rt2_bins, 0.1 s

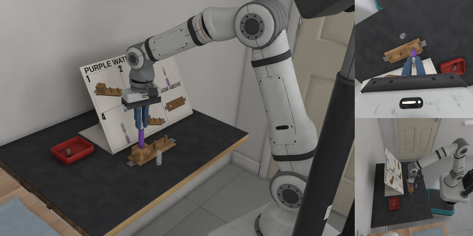R 525 181 130, 0 0 -100, 4 100 0, 11. Camera -350 674 709, 71 -51 -48, -56 -83 5

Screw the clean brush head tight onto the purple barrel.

0 128 128 128 128 128 86 255
